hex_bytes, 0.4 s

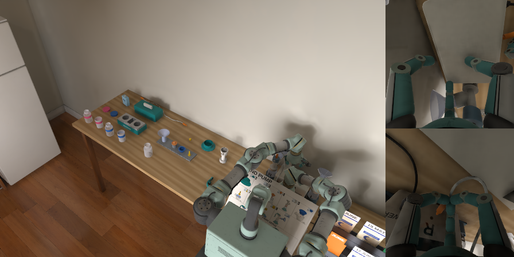R 526 1425 1004, -2 99 10, -85 -7 53, 1, tips 0 -9 133, 8 5 132, -6 5 131. L 610 1322 1148, 19 98 11, -35 17 -92, 66, tips 0 41 143, 36 -21 144, -36 -21 144. Base. Camera 1468, 1 67 75, 100 -1 0

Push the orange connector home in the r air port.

7AB7C07F47F87997F9FFF8008008008008008008008008007E48288A180080080087E800800800800800800800800800800800800
